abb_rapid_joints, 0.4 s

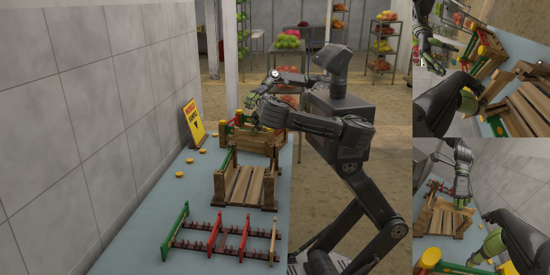R joints 90 124 -74 127 142 -56 -47, 280 -365 276, 30 28 -91, 67 62 41, 96, tips 15 -12 123, 21 106 124, 4 106 125, -13 107 122, -28 104 102. L joints 109 3 -95 108 83 -44 -8, 332 -190 212, 46 -12 -88, 38 92 7, 4, tips 15 -35 124, 24 -55 125, 6 -53 124, -10 -43 56, -22 -42 51. Torso joints 429. Base. Camera 618 1231 804, -3 -92 -39, -100 7 -7
T_ROB_R: MoveAbsJ [89.9,124.4,-73.5,127.1,141.6,-56.4,-47.4], vmax, fine, tool0;
T_ROB_R: g_MoveTo 96.0;
T_ROB_R: Set_thumb [14.9,-12.1,123.1];
T_ROB_R: Set_index [21.1,105.7,124.2];
T_ROB_R: Set_middle [4.0,106.3,125.3];
T_ROB_R: Set_ring [-12.5,106.7,121.6];
T_ROB_R: Set_little [-28.1,104.4,102.2];
T_ROB_L: MoveAbsJ [109.0,2.7,-94.8,108.1,82.7,-44.3,-7.6], vmax, fine, tool0;
T_ROB_L: g_MoveTo 3.9;
T_ROB_L: Set_thumb [14.9,-35.3,124.4];
T_ROB_L: Set_index [24.0,-55.0,124.9];
T_ROB_L: Set_middle [5.7,-53.4,124.3];
T_ROB_L: Set_ring [-9.9,-43.1,56.1];
T_ROB_L: Set_little [-22.0,-42.3,50.9];
Set_torso [429.4];
Set_base [0.0,0.0,0.0];

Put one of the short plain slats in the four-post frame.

T_ROB_L: MoveAbsJ [108.5,2.0,-96.1,108.5,79.7,-43.7,-4.8], vmax, fine, tool0;
T_ROB_L: g_MoveTo 0.0;
T_ROB_L: Set_thumb [16.3,-50.4,119.3];
T_ROB_L: Set_index [22.8,-49.5,122.8];
T_ROB_L: Set_middle [5.4,-45.3,120.2];
T_ROB_L: Set_ring [-10.1,-42.5,56.0];
T_ROB_L: Set_little [-21.7,-42.3,50.8];
Set_base [0.1,0.2,0.0];
